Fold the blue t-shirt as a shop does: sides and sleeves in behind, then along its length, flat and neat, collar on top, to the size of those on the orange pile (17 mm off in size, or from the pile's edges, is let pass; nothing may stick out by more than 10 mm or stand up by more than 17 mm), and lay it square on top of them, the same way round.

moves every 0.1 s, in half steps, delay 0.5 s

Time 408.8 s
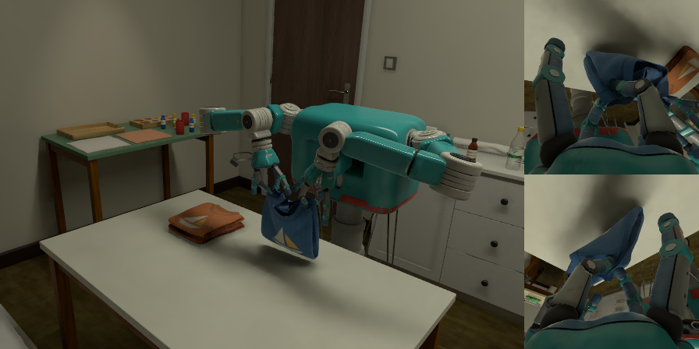C519 R508610537522596481574496567001t500497622i575500622m500511621r424500621e458574608 L533611515478596519415490449000t500509621i576500622m500495618r425500622e611574476

R503476503 L503476503
R503480503 L503480503
R501482502500498500500 L501482502
R501486502 L501486502
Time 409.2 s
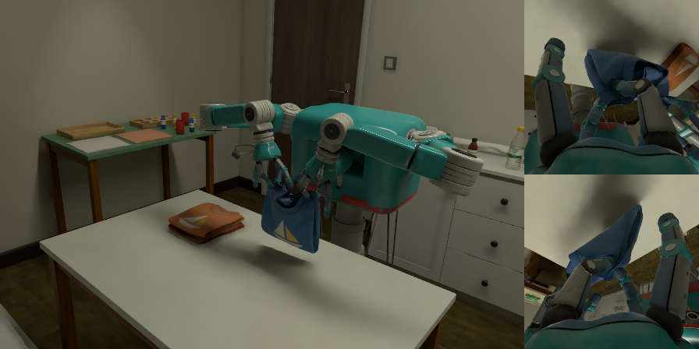C519 R509605538522596481573497568001t500497622i575500622m500511621r424500621e458571607 L534605516478596519415490449000t500509621i576500622m500495618r425500622e611571477

R502488501 L501488502
hold
hold
hold
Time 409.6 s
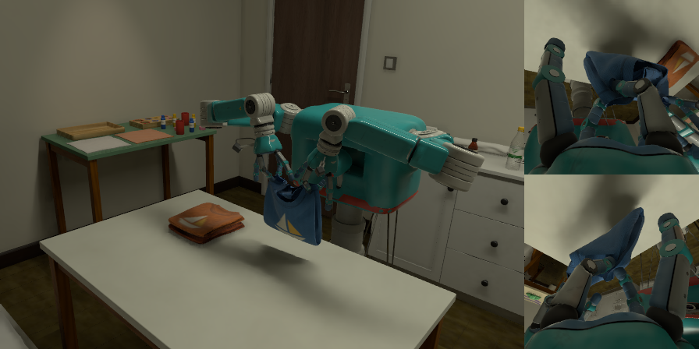C519 R510600539522596481573497568001t500497622i575500622m500511621r424500621e459569607 L535601516478596519415490449000t500509621i576500622m500495618r425500622e610568477

hold
hold
hold
hold
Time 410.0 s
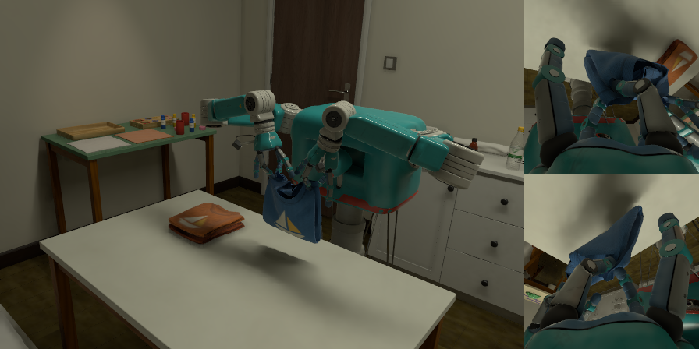C519 R510598539522596481573497569001t500497622i575500622m500511621r424500621e459568607 L535599517478596519415490449000t500509621i576500622m500495618r425500622e610567477

hold
B500500498
B500500493
B500500485
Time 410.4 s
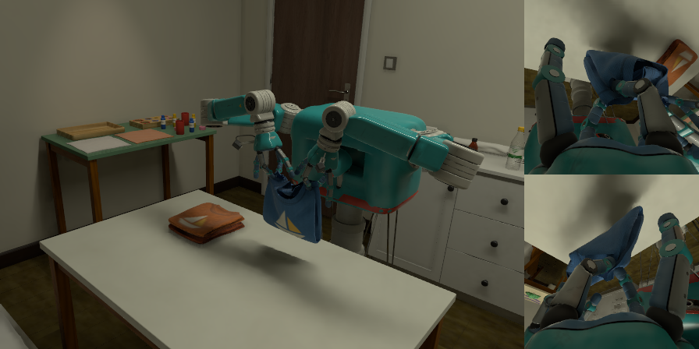C519 R510598539522596481573497569001t500497622i575500622m500511621r424500621e459568607 L535599517478596519415490449000t500509621i576500622m500495618r425500622e610567477

B500500478
R501496504 L501496502 B500499472
B500498467
B500497462
L499498502 B500495456
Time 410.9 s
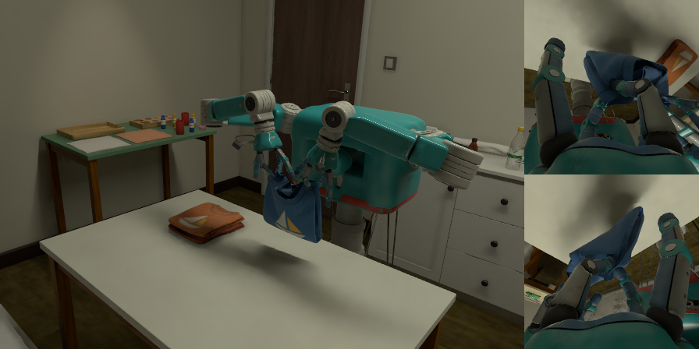C519 R509598539522596481573497568001t500497622i575500622m500511621r424500621e459568607 L534599517478596519414490449000t500509621i576500622m500495618r425500622e609567477

R499498502 B500494450
B500492446
B500490441
B501488438
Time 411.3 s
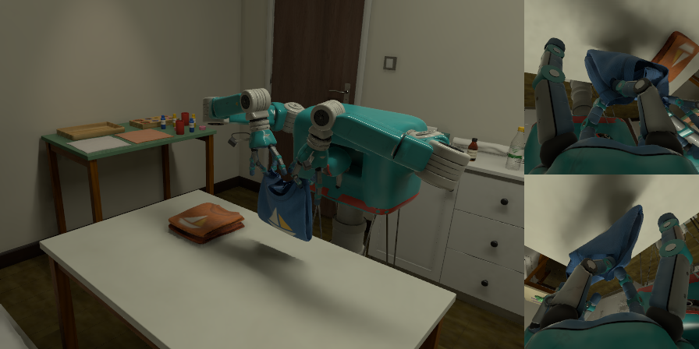C519 R505598545520596479578497562001t500497622i575500622m500511621r424500621e460568617 L528599520479596521411490456000t500509621i576500622m500495618r425500622e599567475

B501485435
R499498502 L499498502 B501483431
B502481426
B504478423
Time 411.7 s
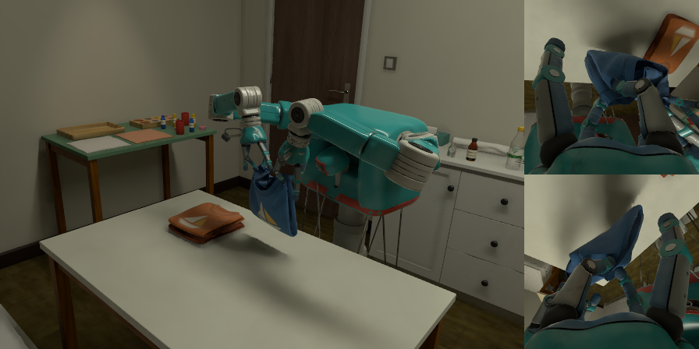C519 R497598556517596476587497550001t500497622i575500622m500511621r424500621e463568634 L516599529483596524405490470000t500509621i576500622m500495618r425500622e580567473

R498498501500502500500 L498498501 B504475424
B504472430
B504469432
B504466432
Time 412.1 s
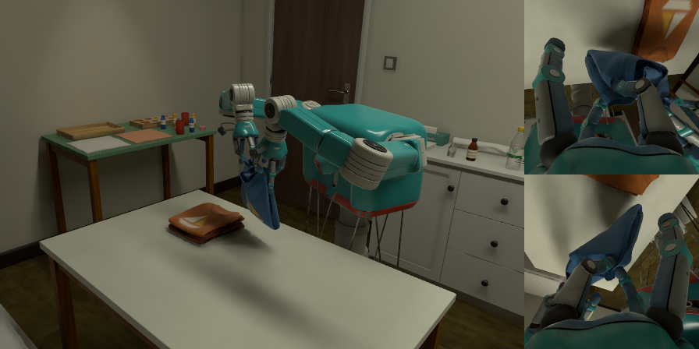C519 R490598573512596473595497532001t500497622i575500622m500511621r424500621e472568656 L503599542488596527401490490000t500509621i576500622m500495618r425500622e555568474

B503463433
B503461434
B503457440
L500498500 B503454443
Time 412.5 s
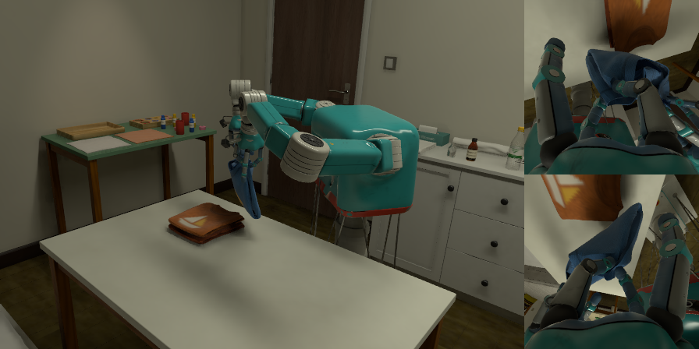C519 R484598596504596471600497505000t500497622i575500622m500511621r424500621e489568681 L489599563495596529402490516000t500509621i576500622m500495618r425500622e521567484

B502451445
B501449447
B501446451
B501443454
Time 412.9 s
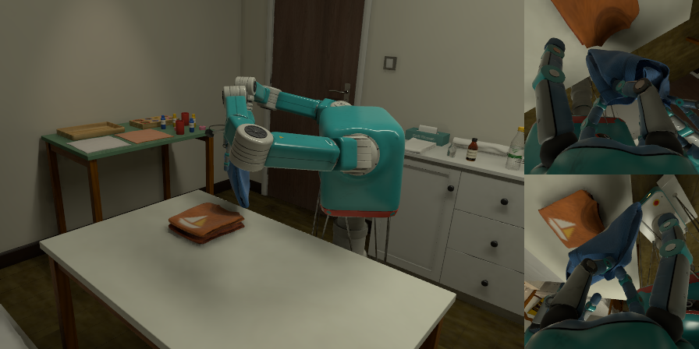C519 R483598620496596471598497479000t500497622i575500622m500511621r424500621e510568701 L479599587503596529409490541000t500508621i576500622m500495618r425500622e489567502

B501441457
B500438462
B500436466
B499433471
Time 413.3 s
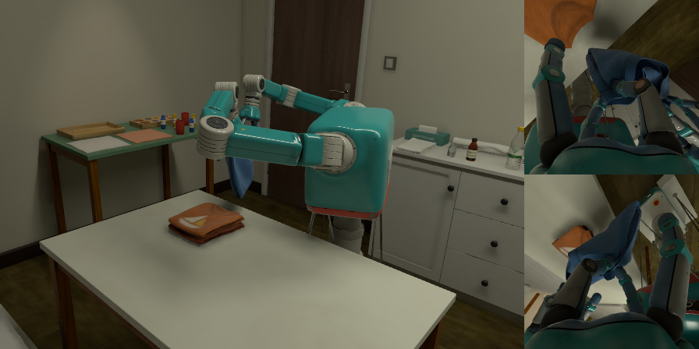C519 R487598639491596472591497459000t500497622i575500622m500511621r424500621e533568713 L476599607509596528420490559000t500508621i576500622m500495618r425500622e466567525

B499431477
B498429483
B497428489
B497426492
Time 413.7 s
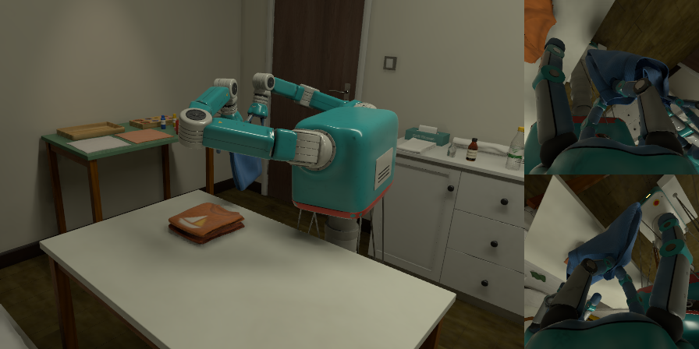C519 R494598658485596475580497440000t500497622i575500622m500511621r424500621e552568720 L476599629515596525435490575000t500508620i576500622m500495618r425500622e450567549

B496426490
B497425494
B496425485
B498426479
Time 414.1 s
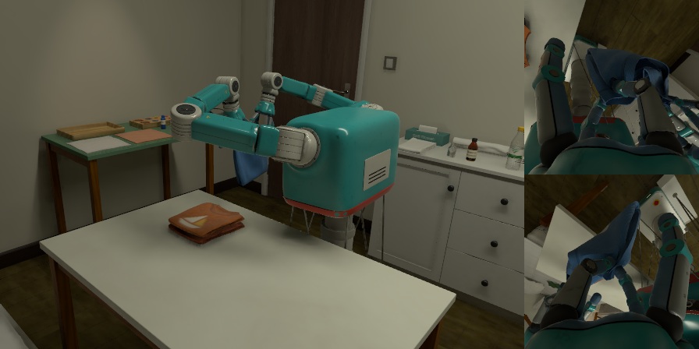C519 R500598669481596478571497429000t500497622i575500622m500511621r424500621e566568722 L478599643518596523446490584000t500508620i576500622m500495618r425500622e441567567

B508425483
R501498504499500502500 B524424505
B537425521
L492500498 B545427522
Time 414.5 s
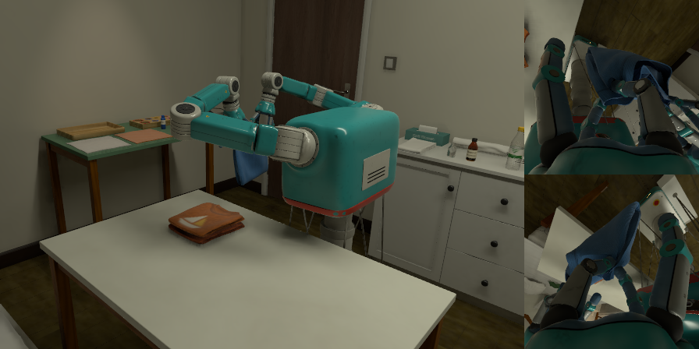C519 R500598669482596478571497429000t500497622i575500622m500511621r424500621e566568722 L478599643518596523446490584000t500508620i576500622m500495618r425500622e441567567

B553428522
B560429523
B563430523
B563431523
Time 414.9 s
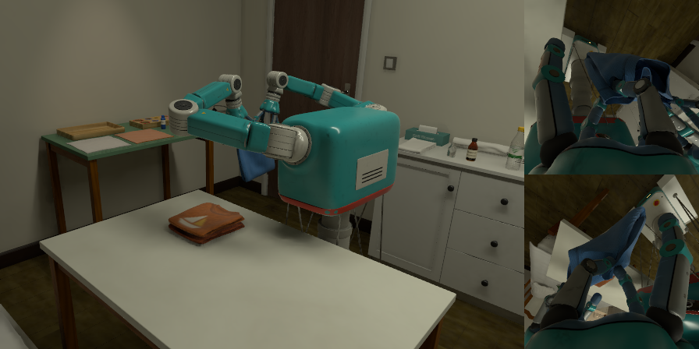C519 R502598678479596479565498424000t500497622i575500622m500511621r424500621e572568726 L479598654520596522453490587000t500508620i576500622m500495618r425500622e435567581

R503496497 B559432523
B552432523
L504496495500500500500 B542433523
B530433524
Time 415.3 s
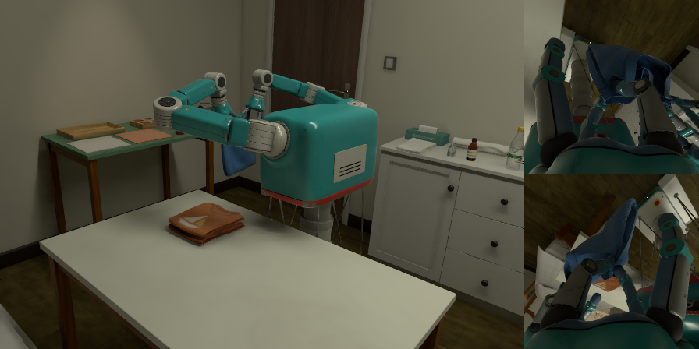C519 R488598691479596479565498424000t500497622i575500622m500511621r424500621e556568742 L465599667520596522453490587000t500508620i576500622m500495618r425500622e420567596

B517433524
B508433527
B504433532
B502435523
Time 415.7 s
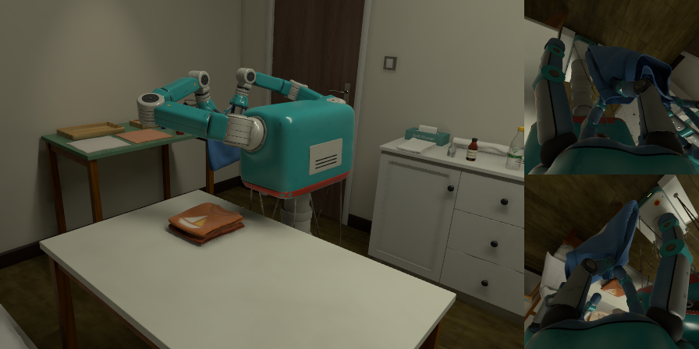C519 R469598711479596479565497424000t500497622i575500622m500511621r424500621e540568758 L446599687520596521453491588000t500508620i576500622m500495618r425500622e403567613

B500438502
B501438513
B502438530
B501438548
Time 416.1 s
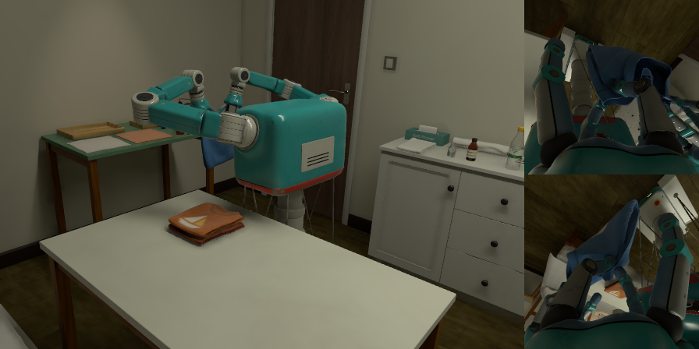C519 R462598714480595478567497426000t500497622i575500622m500511621r424500621e532568764 L440599689520596521450491586000t500508620i576500622m500495618r425500622e399567614

R499498498 B499439562
B495443545
L504496499 B495447532
R503498505500500500500 B496449538
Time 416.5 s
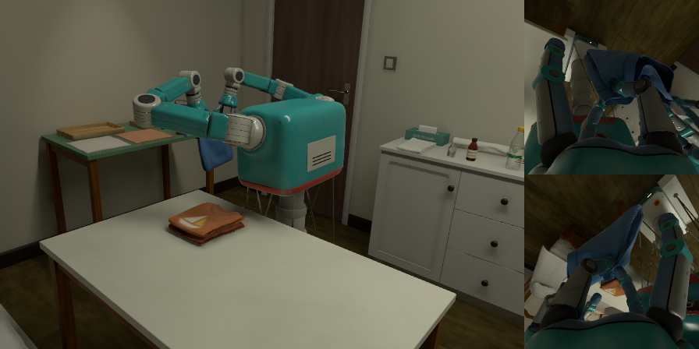C519 R459599710481596477572497430000t500497622i575500622m500511621r424500621e525568763 L438599683518596523444491583000t500508620i576500622m500495618r425500622e402568606

B496450565
R501496490 B494452575
B492458558
L503498505500500500500m500520485 B493462552
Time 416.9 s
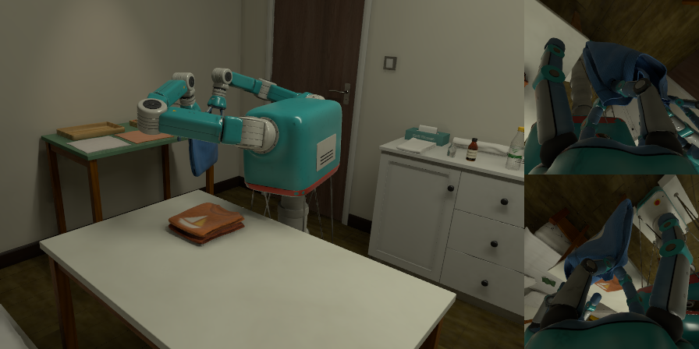C519 R448598694486596474584498446000t500497622i575500622m500511621r424500621e502568761 L433599664513596526429490570000t500508621i576500622m500495618r425500622e413567582

B495464558
B495466569
B495469576
R503496497 L502496499 B496473569
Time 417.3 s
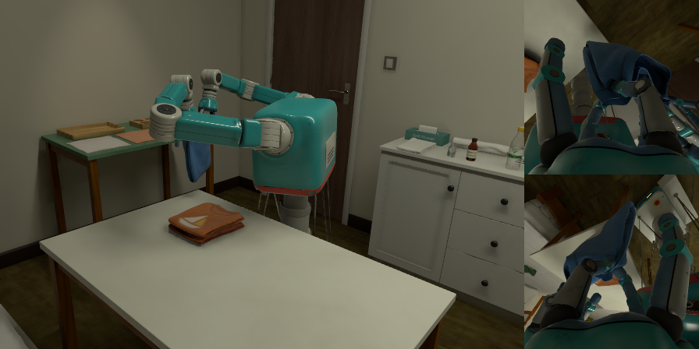C519 R441598677492596472593497464000t500497622i575500622m500511621r424500621e481568753 L432599645508596528417491555000t500509621i576500622m500495618r425500622e430567561

B497477566
B498479577
R501498496500498500500 B498482578
L502496499 B498485575
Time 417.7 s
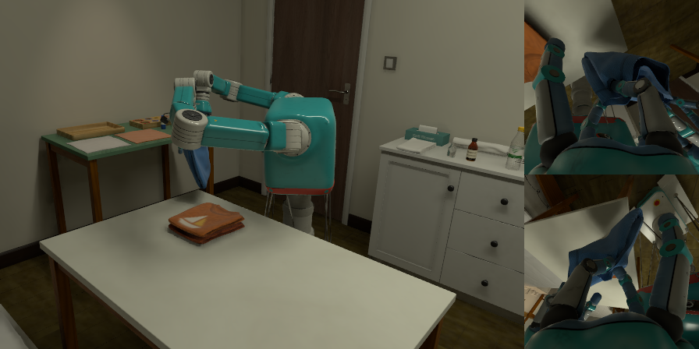C519 R438598658498596471599497485000t500497622i575500622m500511621r424500621e461568740 L437599625502596529407491535000t500509621i576500622m500495618r425500622e452568541

B500488572
L500498500 B501491571
B501492572
B501495566
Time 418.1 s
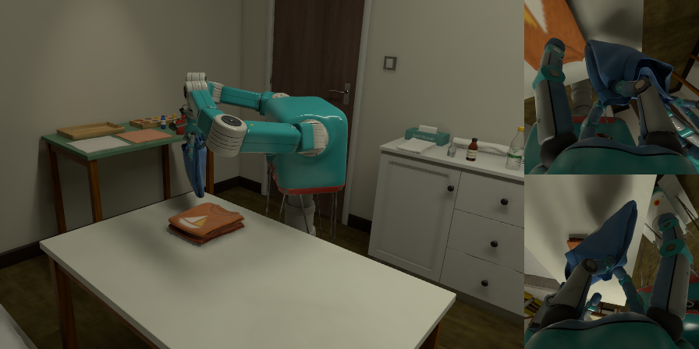C519 R440598637505596471600497508000t500497622i575500622m500511621r424500621e442568722 L445599604495596529401491513000t500509621i576500622m500495618r425500622e480568526

B502498558
B503500554
B503502551
B502504544
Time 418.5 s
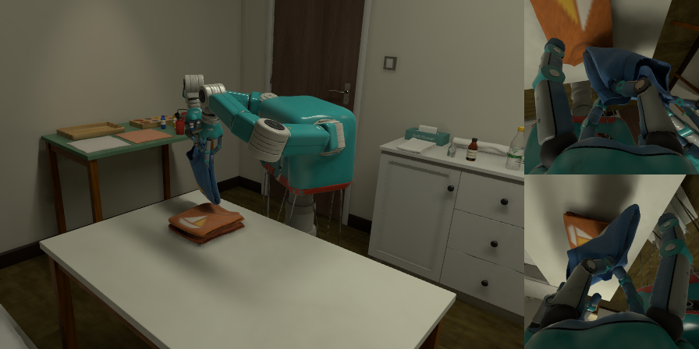C519 R444598618511596473595497530000t500497622i575500622m500511621r424500621e428568701 L457599587489596527401491491000t500509621i576500622m500495618r425500622e508568518

B502506536
B502507530
B501508522
B500509515
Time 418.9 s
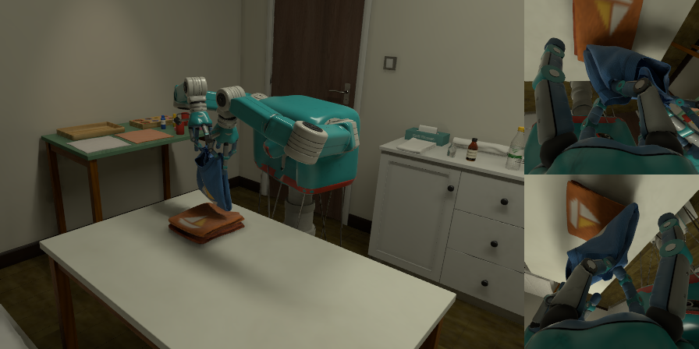C519 R450598604515596475589497545000t500497622i575500622m500511621r424500621e420568682 L468599576484596525403491476000t500509621i576500622m500495618r425500622e531568516

R503496505 L501496504 B500510508
R501496504
hold
hold
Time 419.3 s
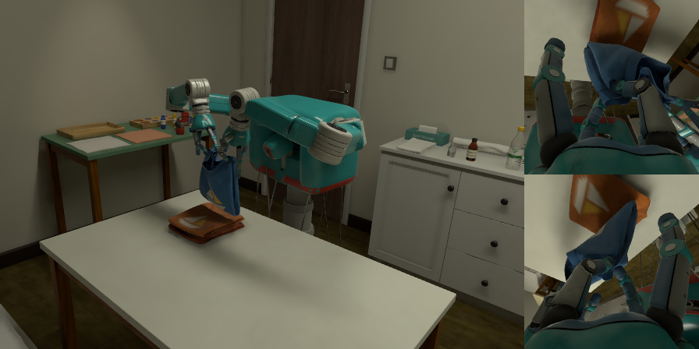C519 R455598593519596477582497557000t500497622i575500622m500511621r424500621e416568668 L477599567481596523408491463000t500509621i576500622m500495618r425500622e545568516

hold
B500500500
hold
hold
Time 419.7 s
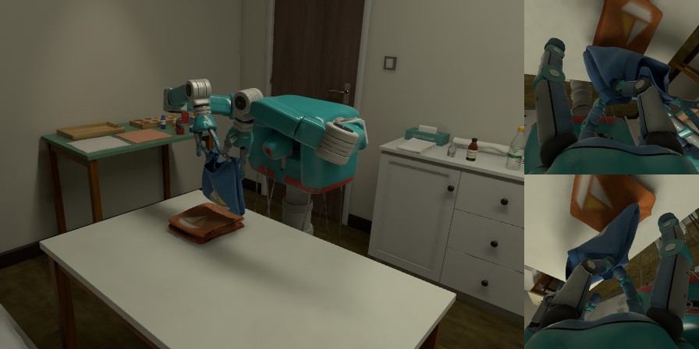C519 R457598591519596478581497559000t500497622i575500622m500511621r424500621e415568665 L479599565480596522409491460000t500509621i576500622m500495618r425500622e549568517

hold
hold
hold
hold
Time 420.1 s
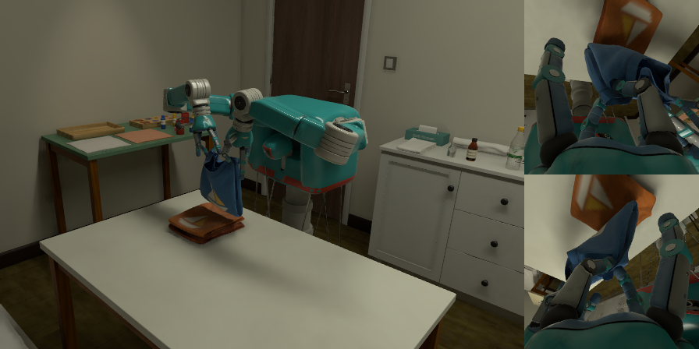C519 R456598590519596478581497559000t500497622i575500622m500511621r424500621e414568665 L478599565480596522409491460000t500509621i576500622m500495618r425500622e548568517

hold
hold
hold
R497498497 L499498498
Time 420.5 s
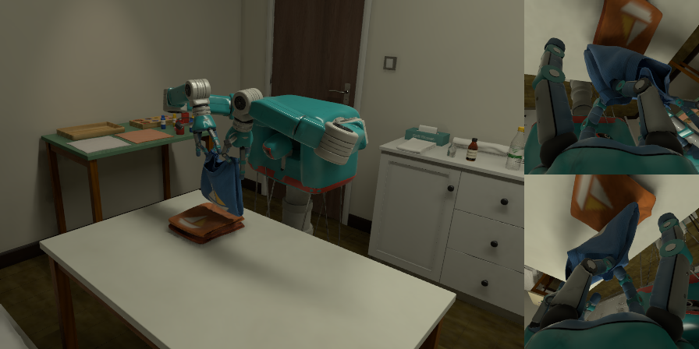C519 R456598590519596478581497559000t500497622i575500622m500511621r424500621e414568665 L479599565480596522409491460000t500509621i576500622m500495618r425500622e548568517

R491498493500498500500 L493498494500498500500
R486498490 L488498492
R483498487500498500500 L484496489500498500500
R478500483499496502500 L481498484500496500500
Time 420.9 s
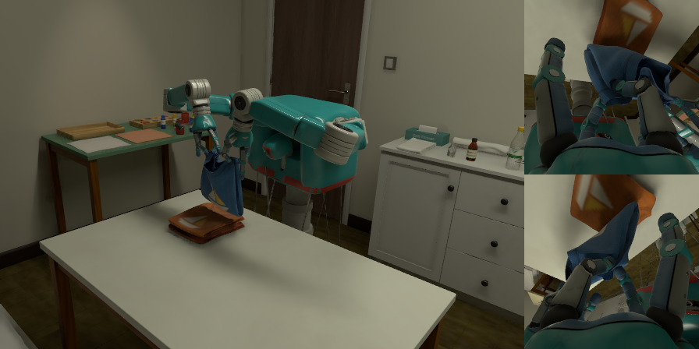C519 R456598591519596478581497559000t500497622i575500622m500511621r424500621e415568665 L479599565480596522409491460000t500509621i576500622m500495618r425500622e548568517

R475500478499496502500 L478500481499496502500
R471502477500496500500 L476500481498496501500
R469502477500494500500 L474500482498494499500
R469502477500494500500 L474500482500494500500
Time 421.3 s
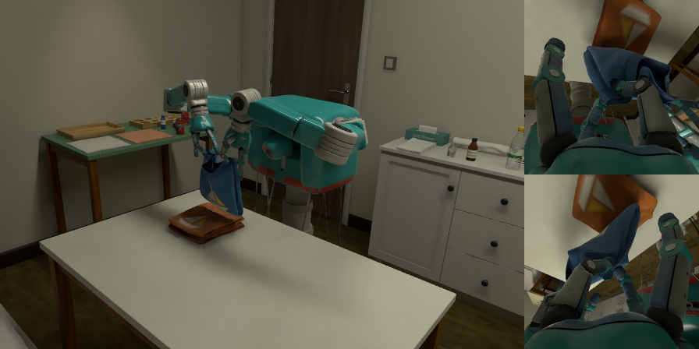C519 R454598589520596478580497560000t500497622i575500622m500511621r424500621e415568664 L477599564480596522409491459000t500509621i576500622m500495618r425500622e548568517

R471502477499496502500 L476502481500496500500
R473504478499496502500 L478502481500496500500
R474504480499494502500 L478502483499494502500
R474504480 L479502486499494502500
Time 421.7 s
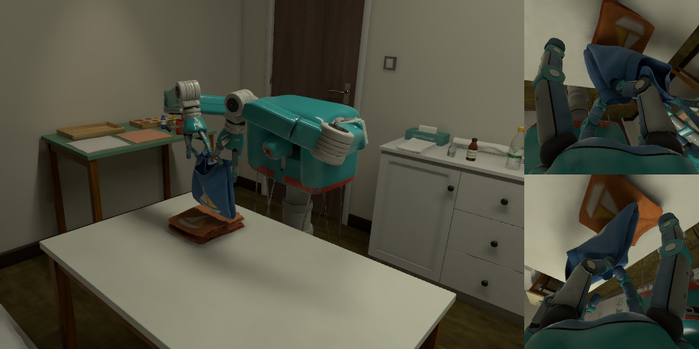C519 R449599584520596479578497562000t500497622i575500622m500511621r424500621e416569662 L472599560479596521411490456000t500509621i576500622m500495618r425500622e545568518

R476504481500496500500 L481502484500496500500
R478504483500496500500 L481502484498496499500
R478504483499496502500 L481504486
R478506483 L481506486500498500500
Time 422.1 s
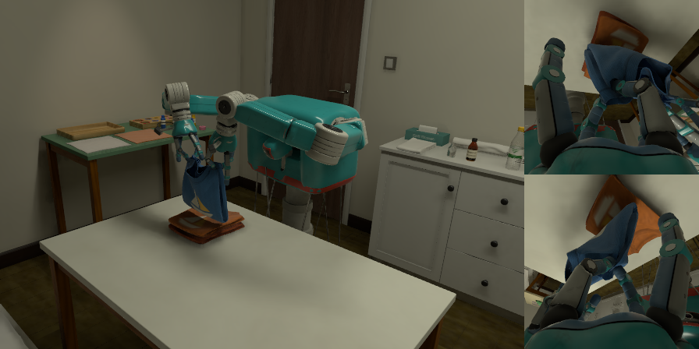C519 R442601579521596480576497565000t500497622i575500622m500511621r424500621e417570659 L466600556479596521412491453000t500509621i576500622m500495618r425500622e542569519

R480508484 L483506487
R480508484498498501500 L483508487500496500500
R481508484 L483510487
R481510486499498502500 L485510487500498500500
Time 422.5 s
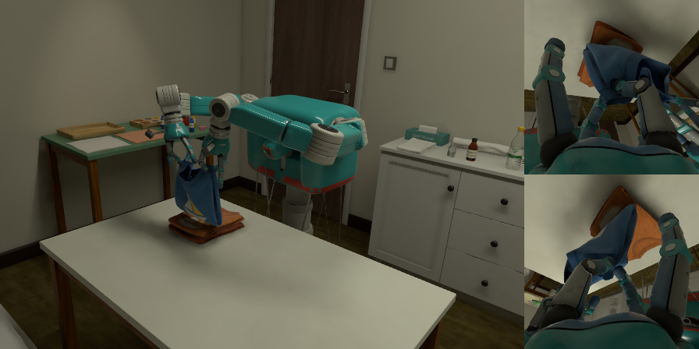C519 R436602574522596481573497568000t500497622i575500622m500511621r424500621e419571655 L461602552478596519414491450000t500509621i576500622m500495618r425500622e540569520

R483510487 L487510488500498500500
R485510487499498502500 L486510490500498500500
R486510490 L488510492500498500500
R488510492500498500500 L491508495
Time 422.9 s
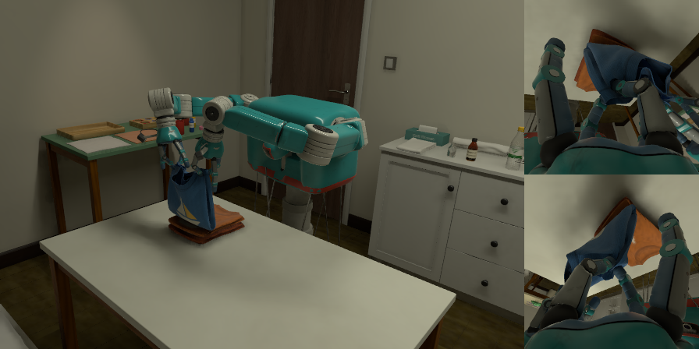C519 R431605570522596480572498569000t500497622i575500622m500511621r424500621e421572652 L457604549478596519415491448000t500509621i576500622m500495618r425500622e537570522

R491508493500498500500 L493506496500498500500
R495504496 L495506496
R497502497499498502500 L497504497
hold
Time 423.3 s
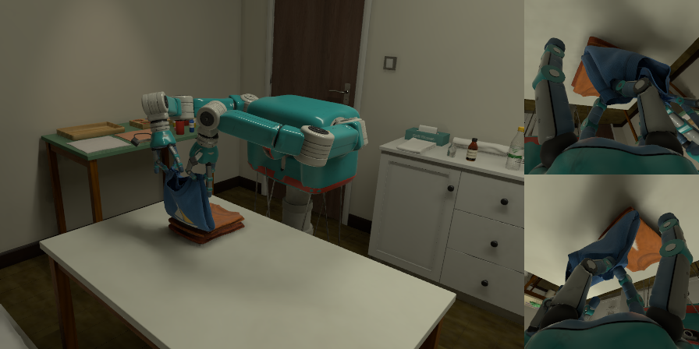C519 R427608567521596481571498570000t500497622i575500622m500511621r424500621e423572649 L453607546478596519416492447000t500509621i576500622m500495618r425500622e534572523

hold
hold
hold
hold
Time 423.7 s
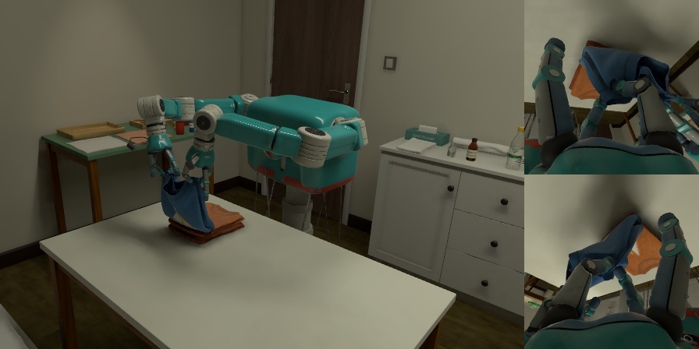C519 R425610565522596481571498571000t500497622i575500622m500511621r424500621e425573646 L451609545478596519416492446000t500509621i576500622m500495618r425500622e533573524

hold
L503494503
hold
L502496501
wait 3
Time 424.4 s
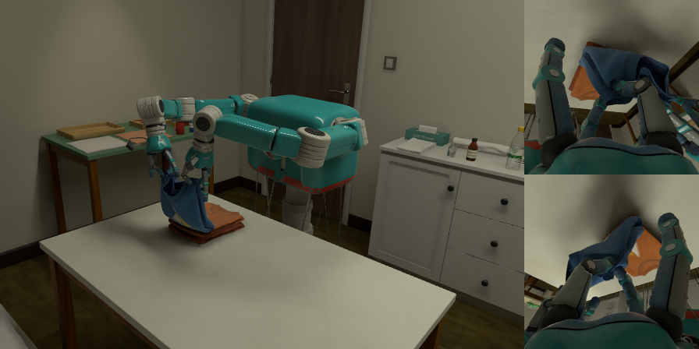C519 R425610565521596481570499571000t500497622i575500622m500511621r424500621e425573646 L451609544478596519416492446000t500509621i576500622m500495618r425500622e533573524

R499492502 L501494502
R500488500 L499490502
R500486500 L500486500
R500486500 L500484500
R499484502 L500484500502498501500
R500482500499500498500 L498484499
R498480499 L498482499
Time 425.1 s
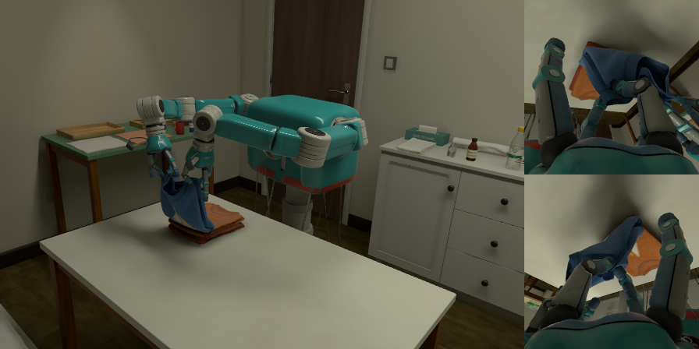C519 R425610565521596481570499571000t500497622i575500622m500511621r424500621e425573646 L451609544478596519416492446000t500509621i576500622m500495618r425500622e533573524

R498482499500500500500 L499482502
R499484502 L500484500
R499484502 L500484500
R498486499 L500486500
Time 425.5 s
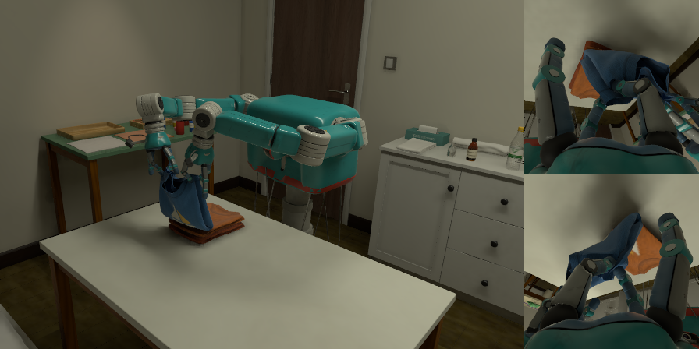C519 R424608565521596481570499571000t500497622i575500622m500511621r424500621e426572645 L450606544478596520416492446000t500509621i576500622m500495618r425500622e532571524

R500488500 L500488500
hold
hold
hold
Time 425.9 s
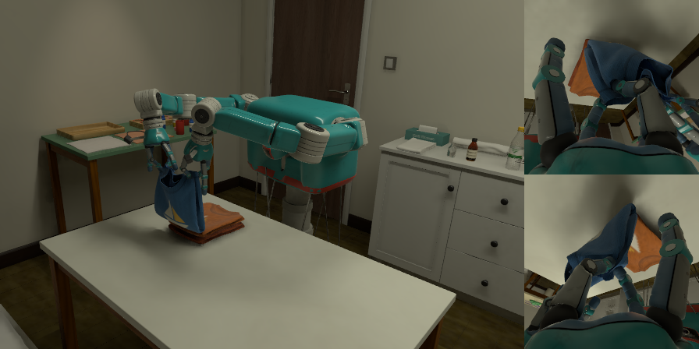C519 R424605565522595480570498571000t500497622i575500622m500511621r424500621e427570645 L450604544478596520417492445000t500509621i576500622m500495618r425500622e532570525

hold
hold
hold
hold
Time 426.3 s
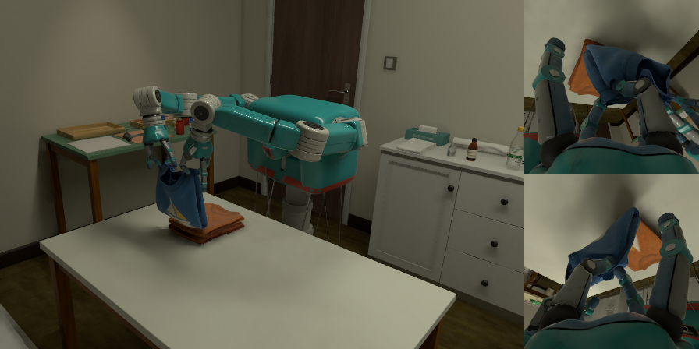C519 R423603565522595481570498571000t500497622i575500622m500511621r424500621e428569644 L450602543478596520417492445000t500509621i576500622m500495618r425500622e531569525

hold
hold
hold
hold
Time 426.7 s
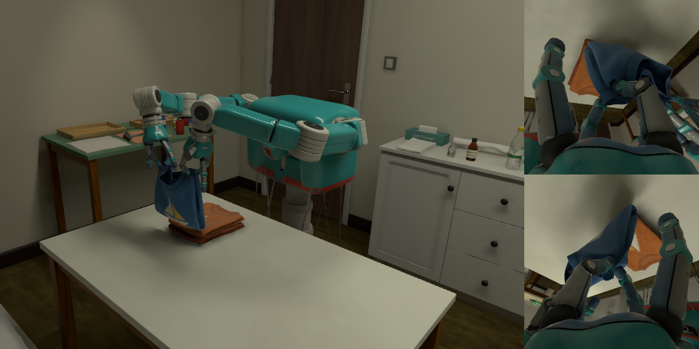C519 R423603565522596481570498571000t500497622i575500622m500511621r424500621e427569644 L450602544478596520417492445000t500509621i576500622m500495618r425500622e531569525

hold
hold
hold
hold
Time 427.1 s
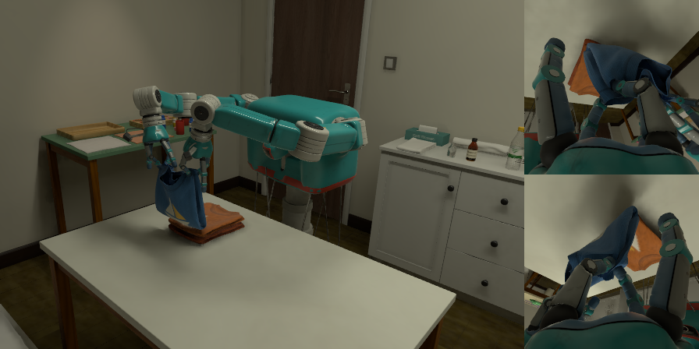C519 R423603565522596481570498571000t500497622i575500622m500511621r424500621e427569644 L450602544478596520417492445000t500509621i576500622m500495618r425500622e531569525

hold
hold
hold
hold
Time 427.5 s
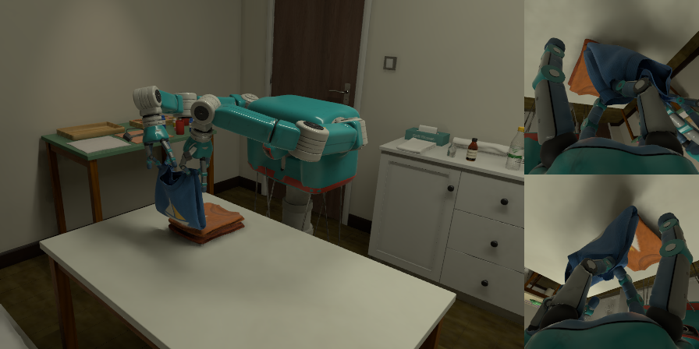C519 R423603565522596481570498571000t500497622i575500622m500511621r424500621e427569644 L450602544478596520417492445000t500509621i576500622m500495618r425500622e531569525

R502498501 L502498501
L502500501
R504500501 L502502501
R504504501 L502502499
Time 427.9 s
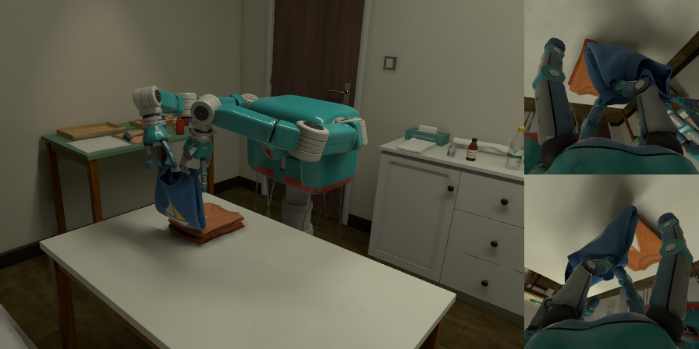C519 R423603565522596481570498571000t500497622i575500622m500511621r424500621e427569644 L450602544478596520417492445000t500509621i576500622m500495618r425500622e531569525

R504504499 L502504499
R506504500e497498503 L502504499
R506506500 L502504499
R506504502 L502504499
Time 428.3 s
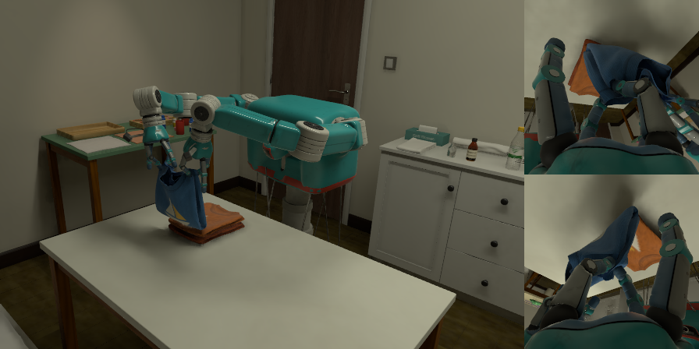C519 R423603564522596481570498571000t500497622i575500622m500511621r424500621e428569644 L450602543478596520417492445000t500509621i576500622m500495618r425500622e531569525

R506506502 L504506499
R505504504 L506504502
R509504507 L507504504498500499500
R510504509 L509504507
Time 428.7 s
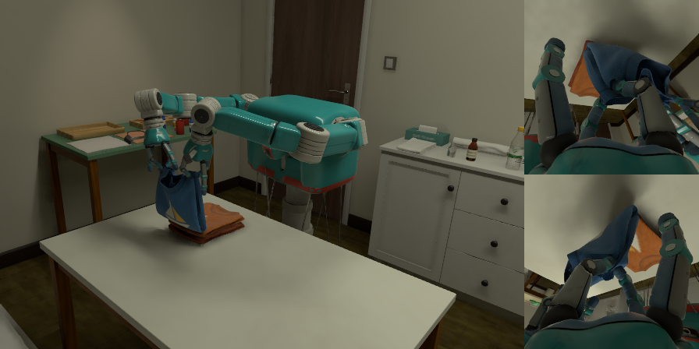C519 R424605564522596481570498571000t500497622i575500622m500511621r424500621e427569644 L450604543478596520417492445000t500509621i576500622m500495618r425500622e532570525

R511504511 L511504511
R513504514 L513504514
R514502516 L512504516
R512502516 L512502516
